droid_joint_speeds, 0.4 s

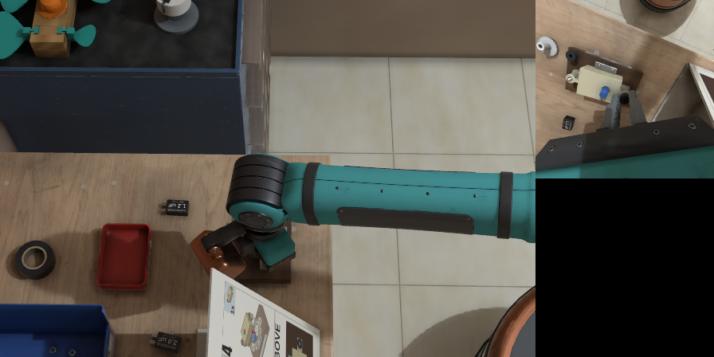R joints 11 8 91 0 80 -40, 730 -134 66, 0 0 -100, -49 87 0, 16. Camera 719 406 1363, 0 -46 -89, -100 3 -2

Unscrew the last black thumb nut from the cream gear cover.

[0.00, 0.00, -0.01, 0.02, 0.01, -0.52, 0.90]
